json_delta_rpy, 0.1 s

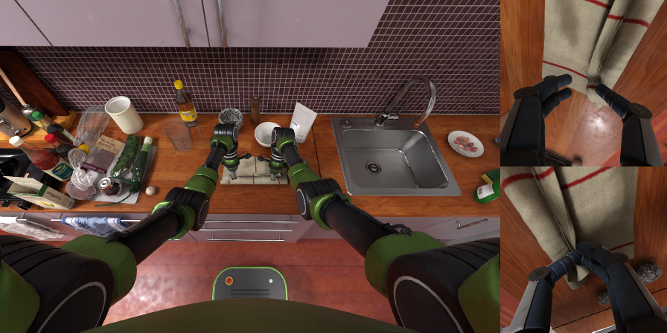R 586 -117 917, 13 -3 -99, 96 -26 14, 0, tips 0 -10 145, 12 0 146, -12 1 146. L 588 82 951, 19 4 -98, -96 -21 -20, 34, tips 0 26 145, 12 -25 146, -12 -25 147. Base. Head 0 60. Camera 102 0 1828, 50 0 -87, 0 -100 0

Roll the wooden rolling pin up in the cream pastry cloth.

{}
